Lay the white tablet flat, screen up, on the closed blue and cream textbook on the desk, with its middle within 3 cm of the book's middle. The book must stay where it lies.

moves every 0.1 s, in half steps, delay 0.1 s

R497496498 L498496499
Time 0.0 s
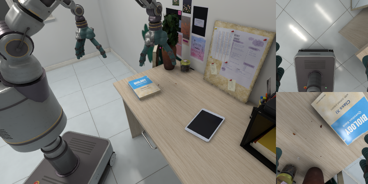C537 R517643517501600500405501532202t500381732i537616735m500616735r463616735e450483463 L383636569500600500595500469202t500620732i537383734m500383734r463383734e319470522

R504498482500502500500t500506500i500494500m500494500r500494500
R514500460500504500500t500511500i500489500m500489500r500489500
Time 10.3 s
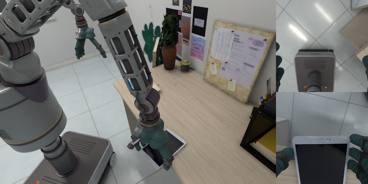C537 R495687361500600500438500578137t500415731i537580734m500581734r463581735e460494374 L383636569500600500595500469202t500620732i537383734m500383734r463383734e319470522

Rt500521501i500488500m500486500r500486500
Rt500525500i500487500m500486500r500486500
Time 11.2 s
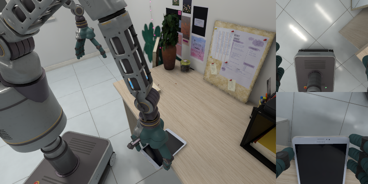C537 R495687361500600500438500578134t500416732i537577734m500578734r463578734e460494374 L383636569500600500595500469202t500620732i537383734m500383734r463383734e319470522

R498498499t500525500
Rt500524500i500487500m500486500
hold
R497498498
hold
Rt500523500r500486500
R498496499
R498490499i500488500
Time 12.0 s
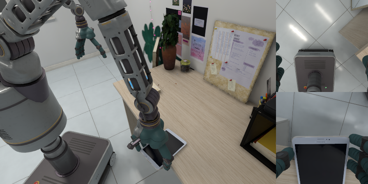C537 R495686361500600500438500578134t500416732i537577734m500578734r463578734e460494374 L383636569500600500595500469202t500620732i537383734m500383734r463383734e319470522

R498482499
R498472499
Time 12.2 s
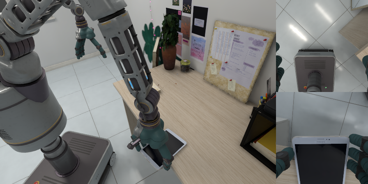C537 R495686361500600500438500578134t500416732i537577734m500578734r463578735e460494374 L383636569500600500595500469202t500620732i537383734m500383734r463383734e319470522

R497470500500500500500
R498472499
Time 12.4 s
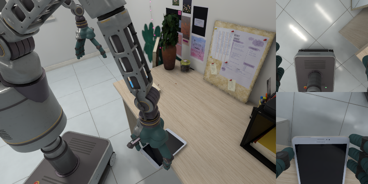C537 R495684361500600500438500578134t500416732i537577734m500578734r463578735e459491375 L383636569500600500595500469202t500620732i537383734m500383734r463383734e319470522

R498478499
R500486497
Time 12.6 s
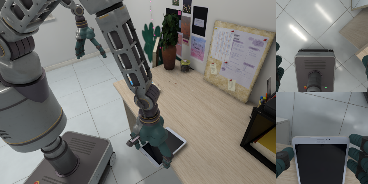C537 R495682361500600500438500578134t500416732i537577734m500578734r463578735e458490376 L383636569500600500595500469202t500620732i537383734m500383734r463383734e319470522

hold
hold
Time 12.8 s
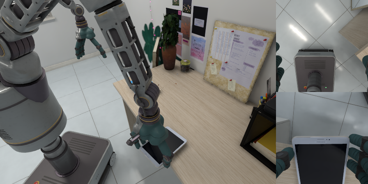C537 R495681361500600500438500578134t500416732i537577734m500578734r463578735e458489376 L383636569500600500595500469202t500620732i537383734m500383734r463383734e319470522

hold
R498474509
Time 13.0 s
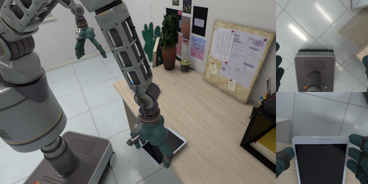C537 R496681361500600500438500578134t500416732i537577734m500578734r463578735e458489376 L383636569500600500595500469202t500620732i537383734m500383734r463383734e319470522

R498454522501502498500
R500442551502510497500
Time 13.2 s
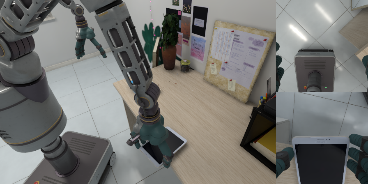C537 R496679362500600500438500578134t500415732i537577734m500578734r463578735e457486377 L383636569500600500595500469202t500620732i537383734m500383734r463383734e319470522

R498448580501520498500
R496460604503530500500
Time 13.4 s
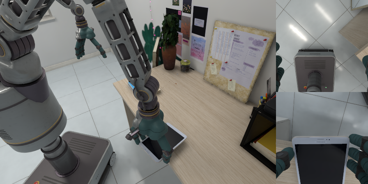C537 R496675365500600500440500580134t500415732i537577734m500578734r463578735e456483379 L383636569500600500595500469202t500620732i537383734m500383734r463383734e319470522

R494470613503536500500
R489480614503538500500
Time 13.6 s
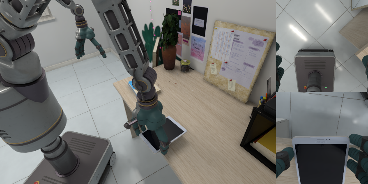C537 R496671375501600501448500586134t500415732i537577734m500578734r463578735e455479386 L383636569500600500595500469202t500620732i537383734m500383734r463383734e319470522

R486482617503536500500
R484486617504536501500
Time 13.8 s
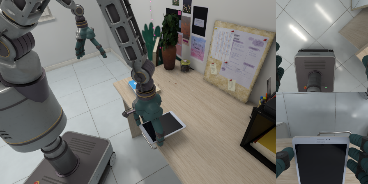C537 R495669387502600501461500592134t500415732i537577734m500578734r463578735e455476394 L383636569500600500595500468202t500620732i537383734m500383734r463383734e319470522

R484486617504536501500
R484488617504536501500
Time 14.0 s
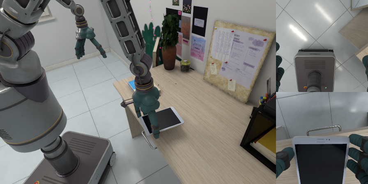C537 R494668399502600502473499596134t500415732i537577734m500578734r463578735e456475402 L383636569500600500595500469202t500620732i537383734m500383734r463383734e319470522

R482490619503534500500e498496596
R481492618503534500500
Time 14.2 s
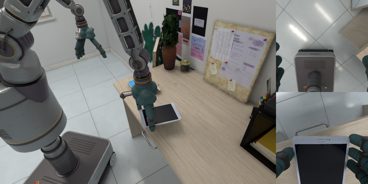C537 R492667413502600503490497599134t500415732i537577734m500578734r463578735e455473415 L383636569500600500595500469202t500620732i537383734m500383734r463383734e319470522

R479492616503536500500
R478490615503536500500
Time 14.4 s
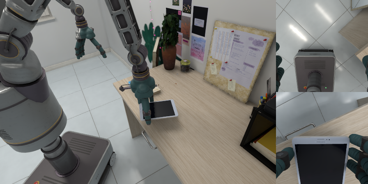C537 R491667422502600503499497600134t500415732i537577734m500578734r463578735e455473420 L383636569500600500595500469202t500620732i537383734m500383734r463383734e319470522

R478492615503534500500
R478494618504534498500
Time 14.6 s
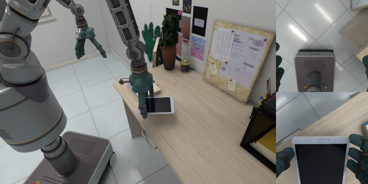C537 R488666437503600503516496599134t500415732i537577734m500578734r463578735e452472434 L383636569500600500595500469202t500620732i537383734m500383734r463383734e319470522

R478494618504536498500
R476494617502536497500
